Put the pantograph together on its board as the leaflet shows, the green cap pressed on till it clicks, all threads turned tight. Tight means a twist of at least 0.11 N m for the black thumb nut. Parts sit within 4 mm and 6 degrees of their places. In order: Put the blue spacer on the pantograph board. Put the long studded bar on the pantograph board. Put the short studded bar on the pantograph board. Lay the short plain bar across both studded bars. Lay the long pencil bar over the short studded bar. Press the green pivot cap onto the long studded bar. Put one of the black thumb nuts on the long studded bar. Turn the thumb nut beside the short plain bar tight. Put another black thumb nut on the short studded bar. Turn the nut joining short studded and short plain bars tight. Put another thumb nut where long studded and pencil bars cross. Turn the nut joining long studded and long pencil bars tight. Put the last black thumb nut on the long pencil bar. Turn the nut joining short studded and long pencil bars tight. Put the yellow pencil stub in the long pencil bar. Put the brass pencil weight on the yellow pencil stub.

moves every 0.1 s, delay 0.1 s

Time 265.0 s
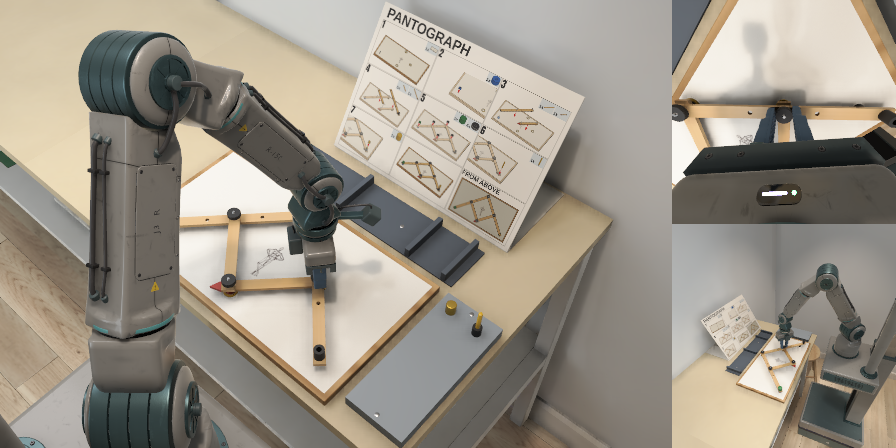C549 R491754438500600500503500400024e448625408

R500501499499556500500
R499501499500556499500
R499502499500556499500
R500502500500555500500
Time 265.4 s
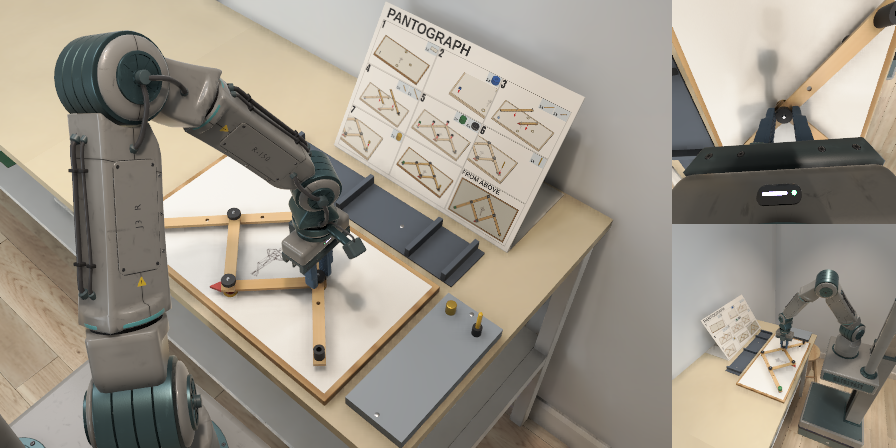C549 R491754438501600500426500432024e439628413

R500501500500549500500e481514514
R500501500500541499500
R500502500500532499500
R500502500500523500500
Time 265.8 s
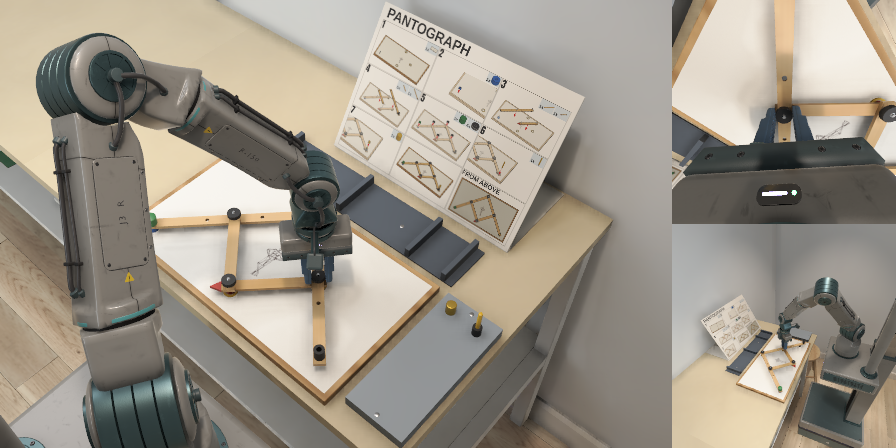C549 R491754438501600500400501495024e431633418

R500501500500513500500
hold
hold
R500501500500500500510
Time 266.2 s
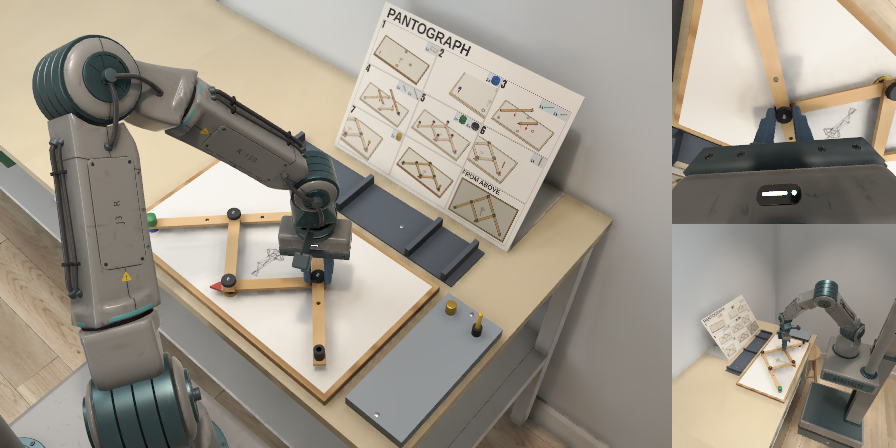C549 R491754438500600500401500511024e429635419

hold
hold
hold
R501498499
R500487500
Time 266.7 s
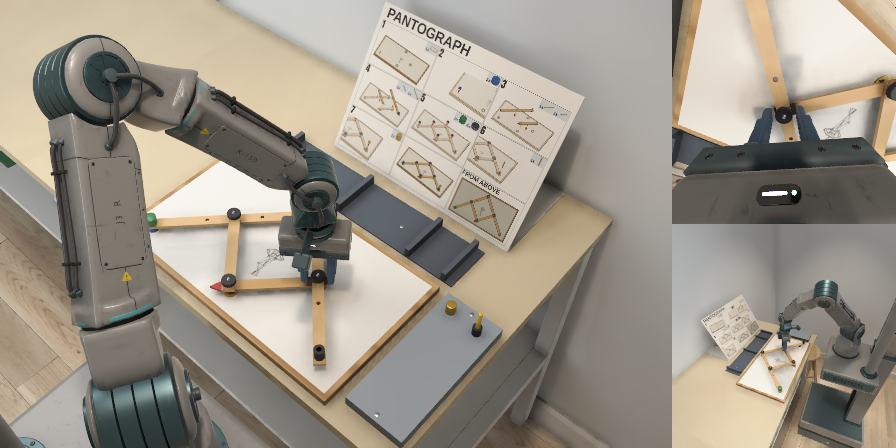C549 R491754438500600500401500511034e429635419

R501475500500499500500
R504470498500495500500
R511473496500488500497
R524480491501473500500
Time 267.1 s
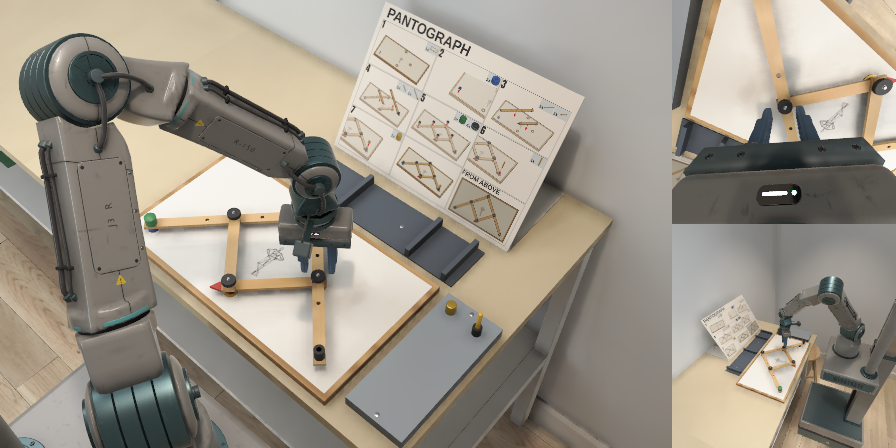C549 R492745437500600500400500508034e428631414

R537487486502459500500
R544493483502452501500e546490489
R545497482502449502500e548495492
R544499483502448502500e548499492
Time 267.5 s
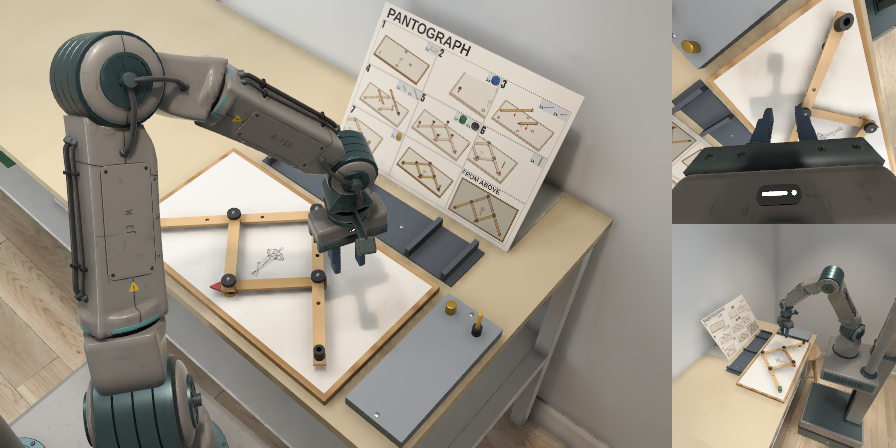C549 R506739432499600502411500455031e442625408

R545500482502448502496e546502492
R545500481501449502500e544505493
R545500481501449502500e542508494
R545500481501448502500
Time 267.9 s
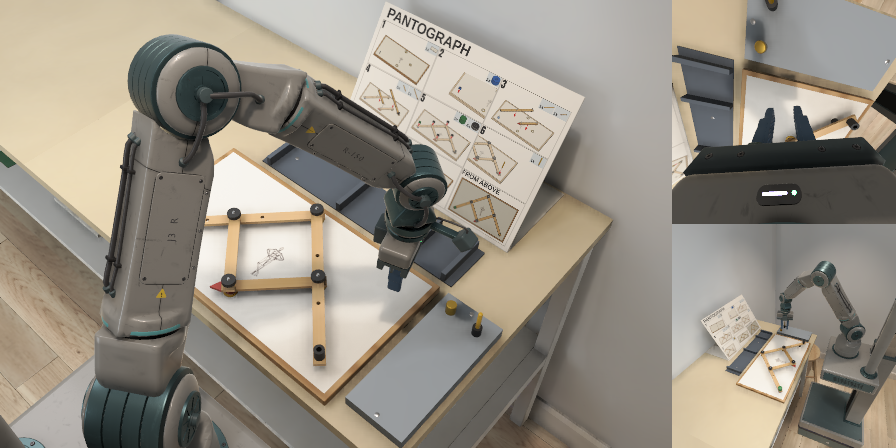C549 R526738424494600501468499405027e463625405

R545501481500448502497
R544502481499450501500
R541504482499454501500
R531506487500465501500
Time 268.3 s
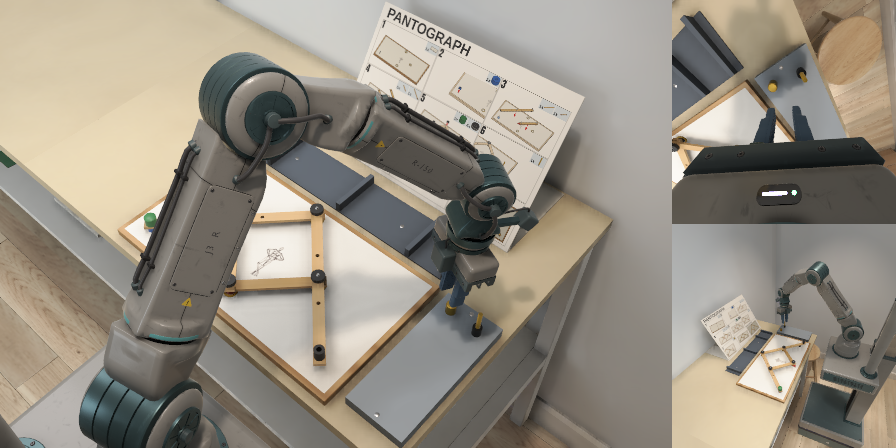C549 R545739416492600495544499410024e480630402

R519508492500478500500
R508505496500490500500
R502502499500497500500
hold
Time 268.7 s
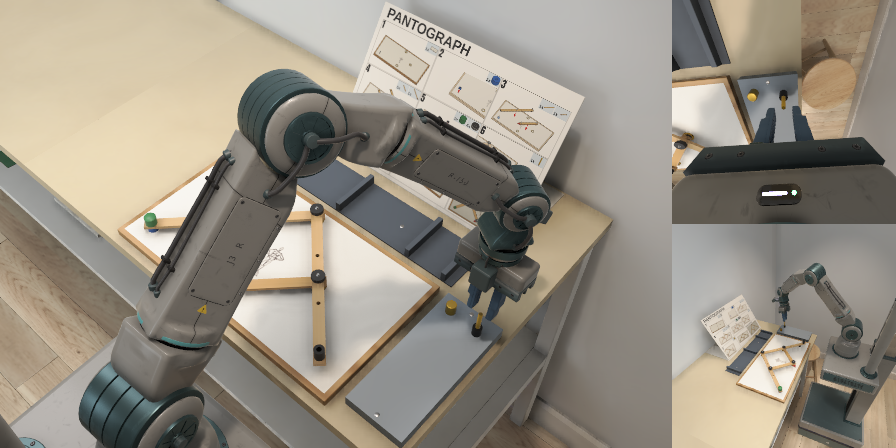C549 R555742412492599492573500432024e488634400

hold
R500507500
R500515500
R500517500
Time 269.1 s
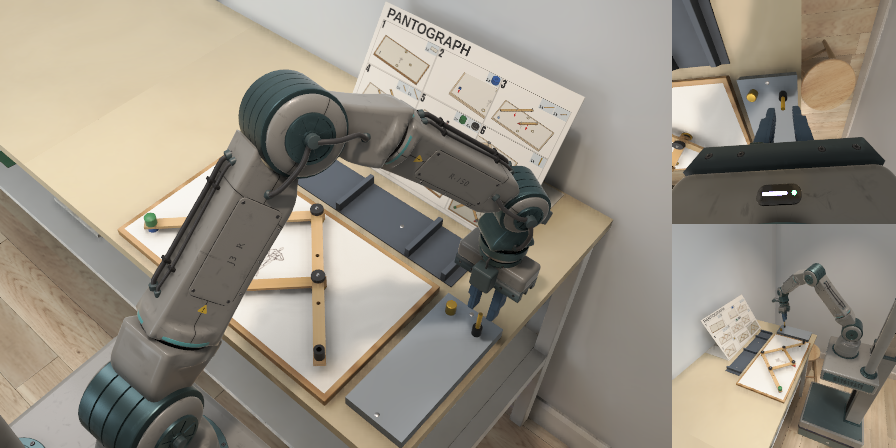C549 R555743412493599492574500432024e489635401

R499513500500499500500
R499509500
R500506501
hold
